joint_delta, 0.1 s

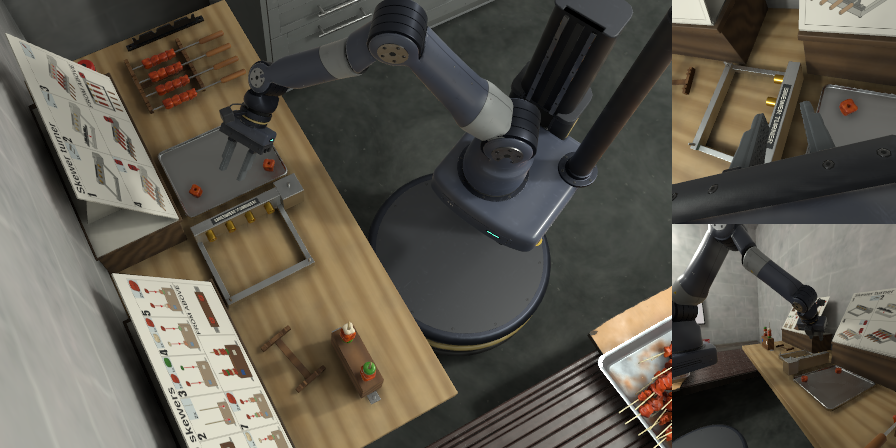R joints 63 51 76 59 52 73, 449 -444 173, 71 7 -70, 10 -100 -1, 37. Torso joints 525. Base. Camera 904 178 1621, -31 -23 -92, -62 78 2

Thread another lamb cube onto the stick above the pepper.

R538577384475569492500 B500500500
